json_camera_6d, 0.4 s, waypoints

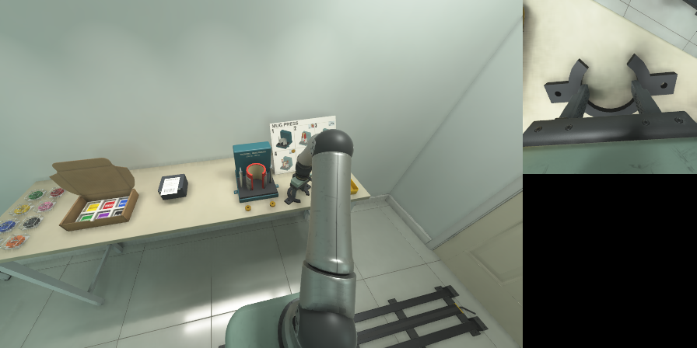R 200 100 961, 0 73 69, -75 45 -48, 64. Base. Head -11 43. Camera 743, 0 -73 -68
{"arm": {"position": [0.200, 0.100, 0.961], "rotation": [0.659, 0.516, -0.548, -0.753, 0.452, -0.479], "gripper": 0.064}, "base": [0.000, 0.000, 0.000], "head": [-0.199, 0.751]}

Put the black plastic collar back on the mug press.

{"arm": {"position": [0.199, 0.073, 0.936], "rotation": [0.653, 0.519, -0.551, -0.757, 0.447, -0.477], "gripper": 0.068}, "base": [0.000, -0.001, 0.000], "head": [-0.192, 0.744]}
